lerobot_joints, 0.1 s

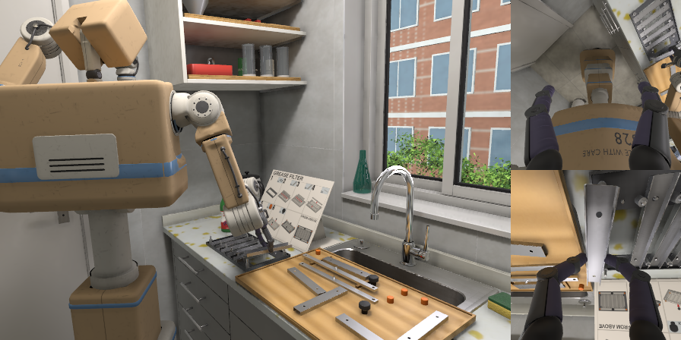R joints -15 18 1 114 21 -94 -42, 266 -439 68, 10 -27 -96, 90 44 -3, 23, tips 0 -20 145, 0 20 146. L joints 147 -6 -103 89 -70 57 -81, 284 14 504, 0 0 -100, 0 -100 0, 126, tips 0 75 146, 0 -74 147. Torso joints 660. Base. Camera -894 -419 552, 99 1 -17, 0 -100 -4
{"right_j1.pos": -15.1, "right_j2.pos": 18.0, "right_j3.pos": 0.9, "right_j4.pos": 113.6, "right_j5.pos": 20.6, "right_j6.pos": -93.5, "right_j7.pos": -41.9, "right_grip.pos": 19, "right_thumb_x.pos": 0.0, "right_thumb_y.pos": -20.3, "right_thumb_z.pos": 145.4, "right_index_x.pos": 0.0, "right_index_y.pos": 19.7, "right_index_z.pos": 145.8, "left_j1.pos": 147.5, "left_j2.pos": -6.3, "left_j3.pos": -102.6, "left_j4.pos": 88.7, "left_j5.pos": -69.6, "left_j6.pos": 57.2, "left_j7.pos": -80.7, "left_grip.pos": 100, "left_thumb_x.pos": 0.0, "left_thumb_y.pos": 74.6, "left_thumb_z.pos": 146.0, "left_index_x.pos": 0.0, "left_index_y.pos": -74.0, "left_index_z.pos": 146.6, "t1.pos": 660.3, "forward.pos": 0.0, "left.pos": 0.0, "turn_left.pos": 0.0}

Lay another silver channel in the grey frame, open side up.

{"right_j1.pos": -11.4, "right_j2.pos": 15.4, "right_j3.pos": -0.7, "right_j4.pos": 109.7, "right_j5.pos": 17.7, "right_j6.pos": -89.6, "right_j7.pos": -45.5, "right_grip.pos": 7, "right_thumb_x.pos": 0.0, "right_thumb_y.pos": 2.5, "right_thumb_z.pos": 135.5, "right_index_x.pos": 0.0, "right_index_y.pos": -14.0, "right_index_z.pos": 128.9, "left_j1.pos": 147.5, "left_j2.pos": -6.3, "left_j3.pos": -102.5, "left_j4.pos": 88.8, "left_j5.pos": -69.6, "left_j6.pos": 57.3, "left_j7.pos": -80.6, "left_grip.pos": 100, "left_thumb_x.pos": 0.0, "left_thumb_y.pos": 74.6, "left_thumb_z.pos": 146.0, "left_index_x.pos": 0.0, "left_index_y.pos": -74.0, "left_index_z.pos": 146.6, "t1.pos": 660.3, "forward.pos": 0.0, "left.pos": 0.0, "turn_left.pos": 0.0}
